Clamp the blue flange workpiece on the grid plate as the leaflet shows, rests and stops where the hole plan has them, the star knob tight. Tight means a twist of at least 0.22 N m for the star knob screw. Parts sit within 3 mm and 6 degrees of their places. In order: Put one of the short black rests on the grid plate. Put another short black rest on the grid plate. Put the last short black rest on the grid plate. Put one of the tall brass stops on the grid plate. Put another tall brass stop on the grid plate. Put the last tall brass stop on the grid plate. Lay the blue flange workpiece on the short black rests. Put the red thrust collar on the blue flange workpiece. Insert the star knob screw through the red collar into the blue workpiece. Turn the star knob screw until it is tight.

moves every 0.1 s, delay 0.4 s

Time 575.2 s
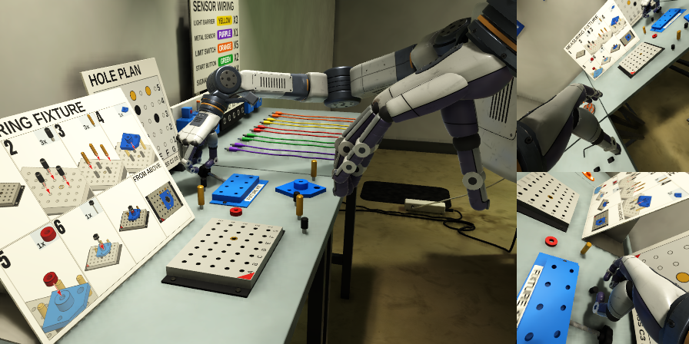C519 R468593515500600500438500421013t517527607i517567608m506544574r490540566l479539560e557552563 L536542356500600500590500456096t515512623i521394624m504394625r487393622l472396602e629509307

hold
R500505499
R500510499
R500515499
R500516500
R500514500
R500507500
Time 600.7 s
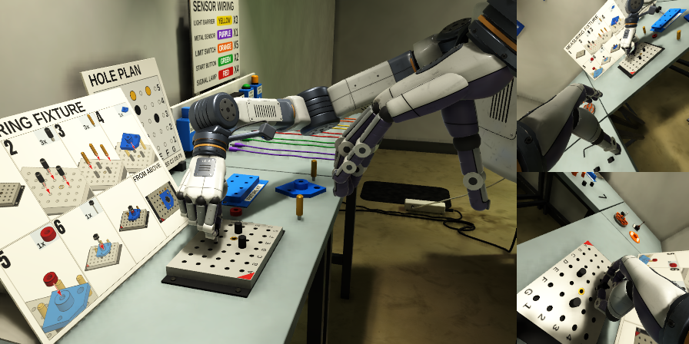C519 R481596440500600497486497401003t518533606i519558608m507546563r490543556l478542551e535560525 L536542356500600500590500456096t515512623i521394624m504394625r487393622l472396602e629509307

R500506500
R500505500
R500504500
hold
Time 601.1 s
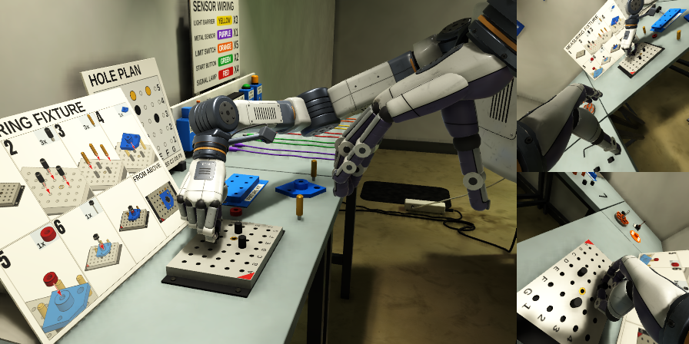C519 R481598440500600497486497401003t518533606i519558608m507546563r490543556l478542551e536560525 L536542356500600500590500456096t515512623i521394624m504394625r487393622l472396602e629509307

hold
hold
Rt502503499
hold
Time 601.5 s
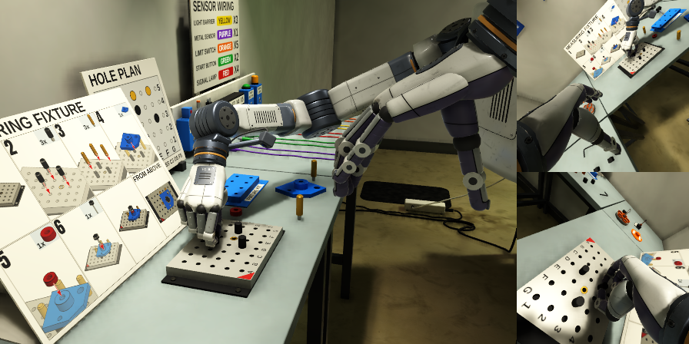C519 R481600440500600497486497401003t518534606i519558608m507546563r490543556l478542551e536561525 L536542356500600500590500456096t515512623i521394624m504394625r487393622l472396602e629509307

hold
Rt500502499i500497499
Rt499500500i500500501
Rt499498500i500502500
Rt500495501i500504499
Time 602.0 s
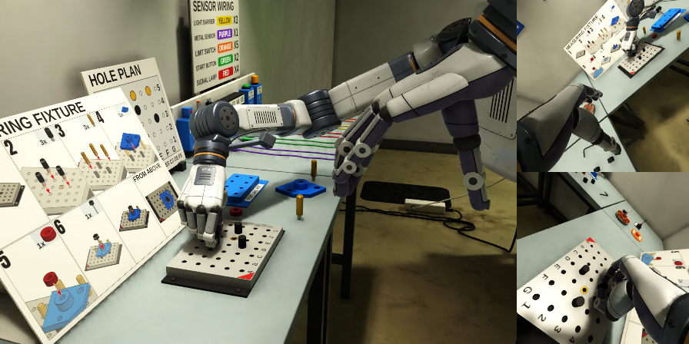C519 R481600440500600497486497401003t519533606i519558608m507546563r490543556l478542551e536561525 L536542356500600500590500456096t515512623i521394624m504394625r487393622l472396602e629509307

Rt499492501i499509499m500499503r500499502l500499501
Rt499494501m500499505r501497503l501498505
Rt499498499i499504500m500500506r500499505l500499503
Rm500500506r500499503l501499505
R500498500m500499505r500501505l501499504
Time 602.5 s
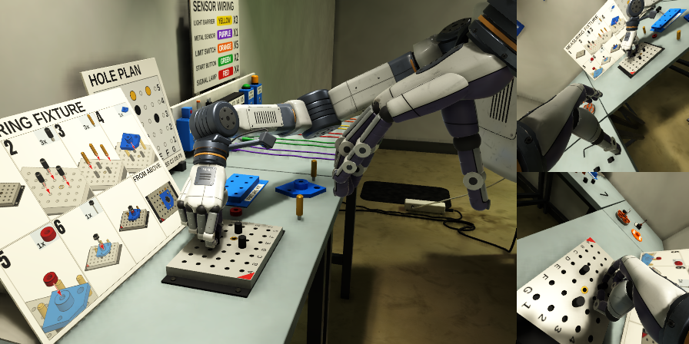C519 R481600440500600497486497401008t518530607i518561607m507545563r490543556l478542551e536561525 L536542356500600500590500456096t515512623i521394624m504394625r487393622l472396602e629509307

R500496500t500501500m500499504r500499505
R503490502r500499504l500499502
R507484506m500500502r500500502l500500502
R516482514r500500501
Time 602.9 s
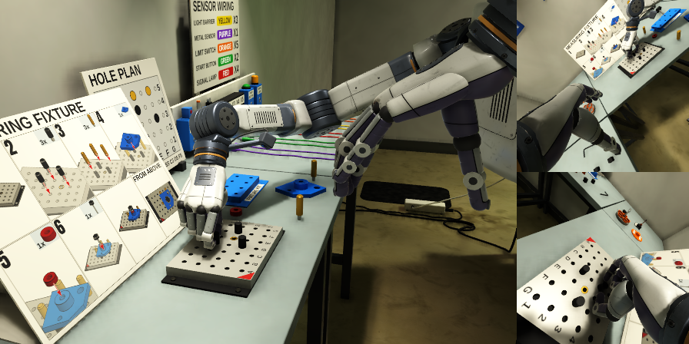C519 R481600440500600497486497401015t517526606i517567607m507545571r490541561l478540556e536561525 L536542356500600500590500456096t515512623i521394624m504394625r487393622l472396602e629509307

R528487524501500500500e511496534
R537493532
R541494536
R542494536501500499500
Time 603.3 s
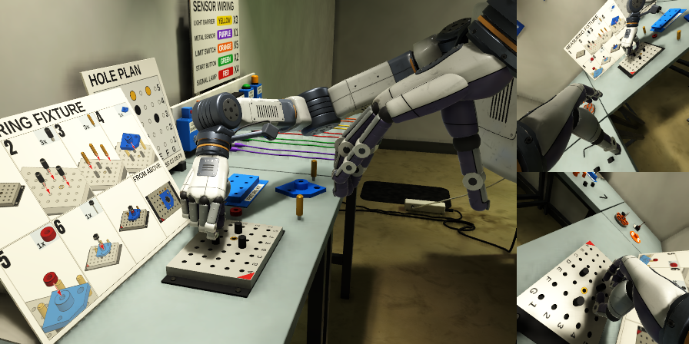C519 R483595441500600497486497401013t517527606i517567607m507544574r490540565l478539559e536560527 L536542356500600500590500456096t515512623i521394624m504394625r487393622l472396602e629509307

R542495536
R542495535501499499500
R542495536
R535496531501500499500
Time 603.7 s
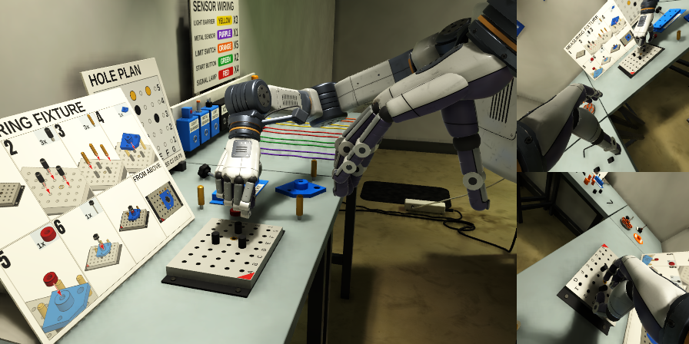C519 R498591454499600498486498401013t517527606i517567607m507544574r490540566l478539560e543559543 L536542356500600500590501456096t515512623i521394624m504394625r487393622l472396602e629509307

R525497522
R514498512
R506500505
hold
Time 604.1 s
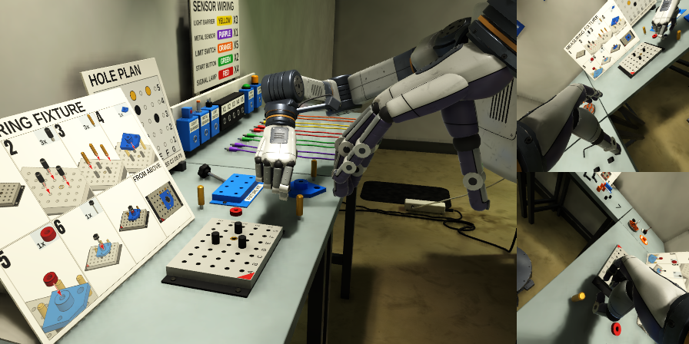C519 R516589469499600499486499401013t517527606i517567607m507544574r490540566l478539560e556557560 L536542356500600501590501456096t515512623i521394624m504394625r487393622l472396602e629509307

hold
hold
hold
R500505500
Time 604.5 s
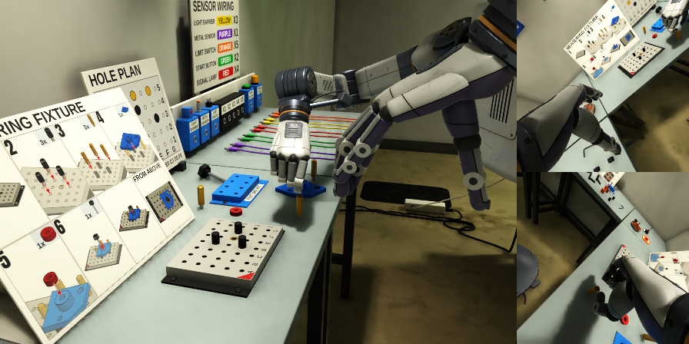C519 R521589474500600500486500401013t517527606i517567607m507544574r490540566l478539560e563554567 L536542356500600500590500456096t515512623i521394624m504394625r487393622l472396602e629509307

R500510500
R501515500
R500516500
R500513500
R500507500
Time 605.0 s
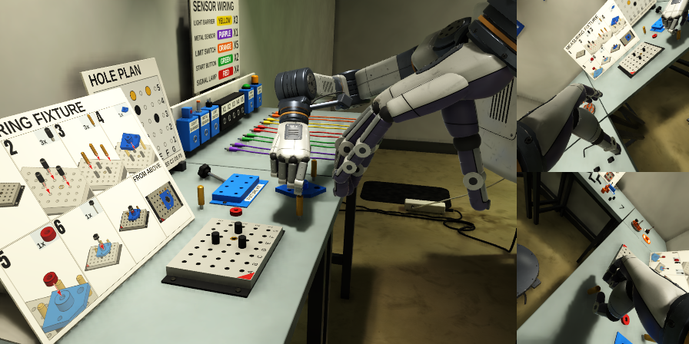C519 R521590474500600500486500401013t517527606i517567607m507544574r490540566l478539560e563554567 L536542356500600500590500456096t515512623i521394624m504394625r487393622l472396602e629509307

R500503500
hold
hold
hold
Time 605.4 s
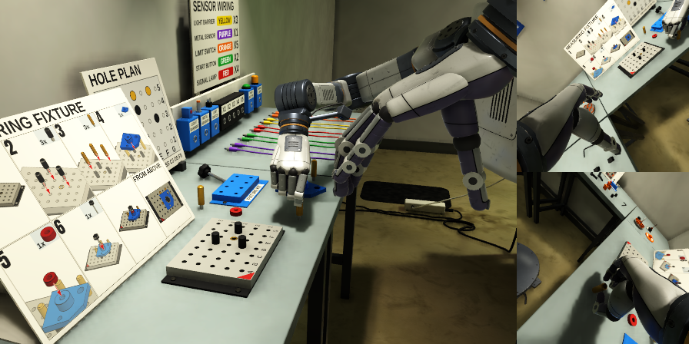C519 R522596474500600500486500401013t517527606i517567607m507544574r490540566l478539560e565556567 L536542356500600500590500456096t515512623i521394624m504394625r487393622l472396602e629509307

Rt500505500i500495500
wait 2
Rt500502500i500495500
hold
Rt500502500i500495500
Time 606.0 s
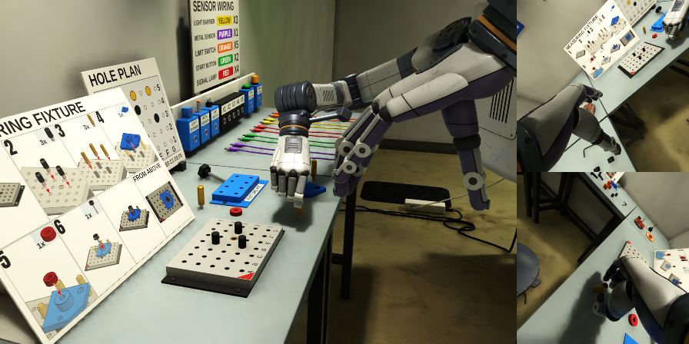C519 R522596474500600500486500401012t517528607i517566607m507544574r490540566l478539560e565557567 L536542356500600500590500456096t515512623i521394624m504394625r487393622l472396602e629509307

Rt500503500i500495500
Rt500500499i500499499m500500499l500500499
Rt501502498i501497498m500500497r500500498l501500498
Rt501503497i501497497r500500497l501500497
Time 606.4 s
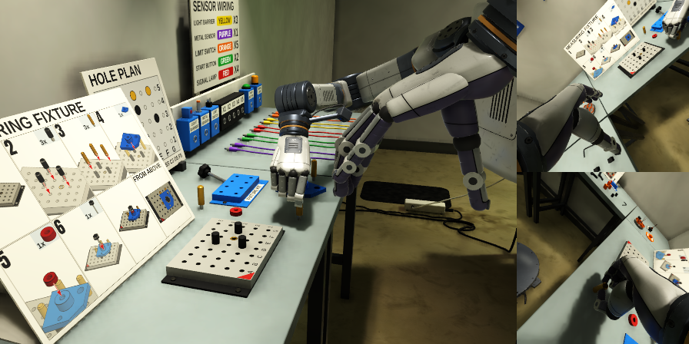C519 R522596473500600500486500401004t517532607i518560608m507544574r490540566l478539560e565557567 L536542356500600500590500456096t515512623i521394624m504394625r487393622l472396602e629509307

R500499500t501505498i501495498m500500497r500500497
R500496500m500500497r500500497l501500497
R500491500m500500497r500500497
R500485500m500500497r500500497l500500498
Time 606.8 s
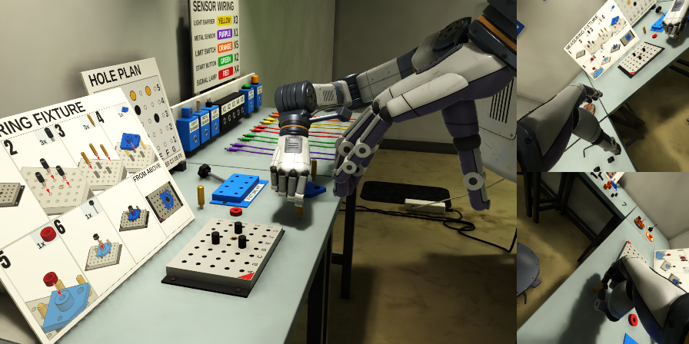C519 R522596474500600500486500401003t518533606i519558608m507544572r490540565l479539558e565557567 L536542356500600500590500456096t515512623i521394624m504394625r487393622l472396602e629509307

R500483500m500500497r500500497l500500498
R500485500
R500491500m500500497r500501497l500501498
hold
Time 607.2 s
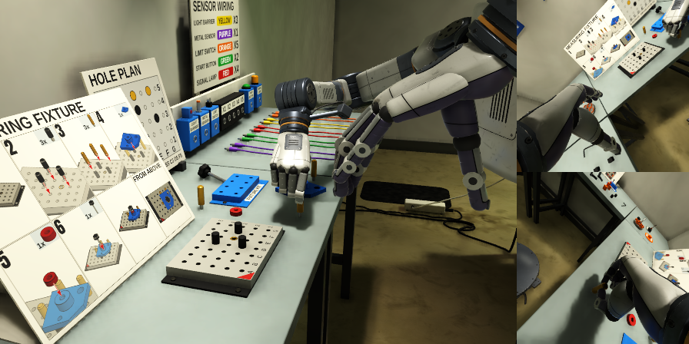C519 R522594474500600500486500401002t518534606i519558608m507544569r490540561l479539555e564556567 L536542356500600500590500456096t515512623i521394624m504394625r487393622l472396602e629509307

hold
Rm500501498r499501499l500501499
hold
R499500499
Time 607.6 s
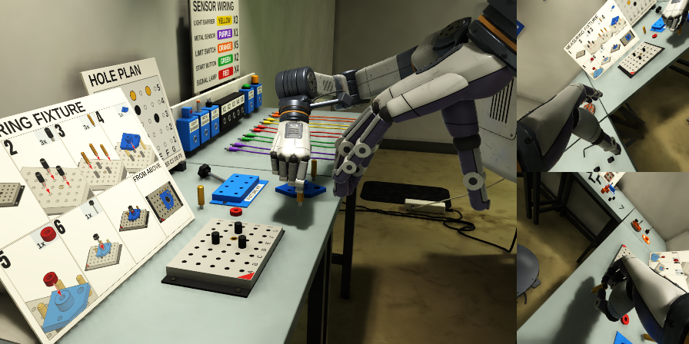C519 R522589474500600500486500401002t518534606i519558608m507544565r490541558l479540553e563554567 L536542356500600500590500456096t515512623i521394624m504394625r487393622l472396602e629509307

R494500497500502500500r500502499l500501499
R487499494500505500500
R474499488499509501500
R463498482498513501500e480504481
R456498479498516501500
R453498478499517501500
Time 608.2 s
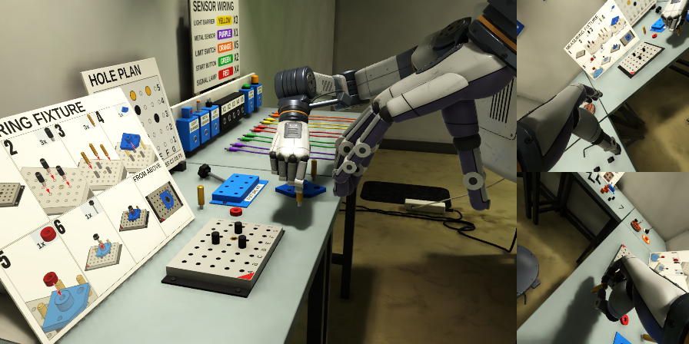C519 R521589473500600500485500401003t518534606i519558608m507545563r490542556l478541551e563555566 L536542356500600500590500456096t515512623i521394624m504394625r487393622l472396602e629509307

R452498477499517502500
R452498477499517502500
R454499477498517502500
R459500480499515502500
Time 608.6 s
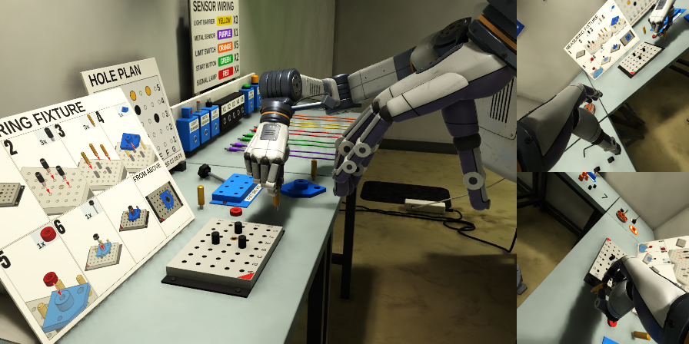C519 R507588467499600498468498405003t518534606i519558608m507545563r490543556l478542551e555556559 L536542356500600500590500456096t515512623i521394624m504394625r487393622l472396602e629509307

R473504487499510502500
R487507494500505502500
R497507499500502501500
hold
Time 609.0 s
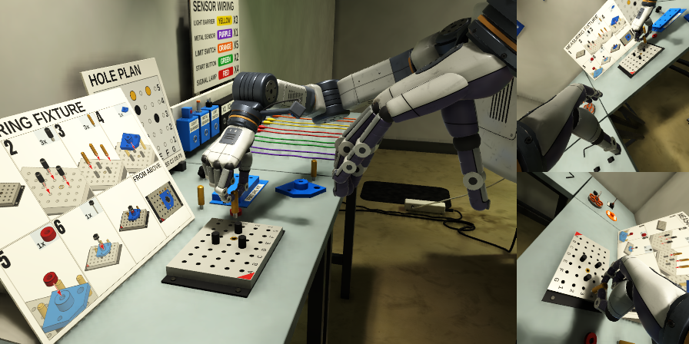C519 R487588457497600497446496416003t518534606i519558608m507545563r490543556l478542551e545559546 L536542356500600500590500456096t515512623i521394624m504394625r487393622l472396602e629509307

hold
hold
hold
hold
